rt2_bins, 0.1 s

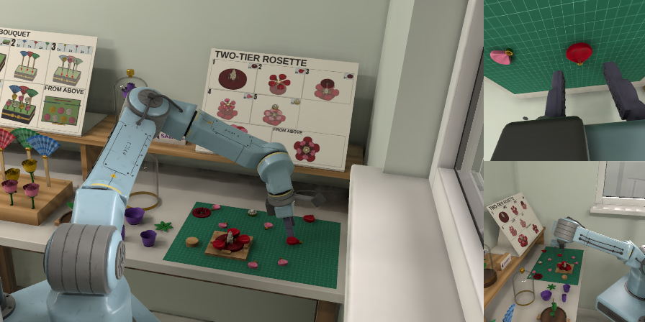R 620 29 48, 19 -23 -95, 75 66 -1, 43. Camera -261 -729 775, 61 67 -42, 75 -66 5

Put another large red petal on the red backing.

0 128 128 128 128 128 128 103
